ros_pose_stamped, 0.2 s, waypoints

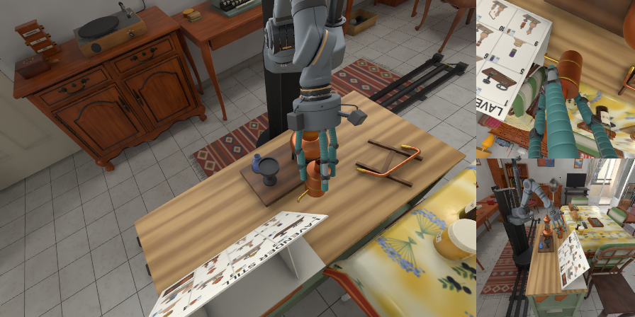R 659 83 192, 48 11 -87, -85 -16 -50, 67. Base. Camera 989 10 722, -57 -22 -79, -15 98 -16
pose: {position: {x: 0.6588, y: 0.0828, z: 0.1924}, orientation: {x: -0.745, y: 0.616, z: -0.157, w: 0.203}}
gripper: {position: 0.0673}
base: {forward: 0.0000, left: 0.0000, turn_left: 0.000}

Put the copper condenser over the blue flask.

pose: {position: {x: 0.6553, y: 0.0621, z: 0.2079}, orientation: {x: -0.691, y: 0.676, z: -0.177, w: 0.187}}
gripper: {position: 0.0644}
base: {forward: -0.0001, left: 0.0001, turn_left: 0.000}
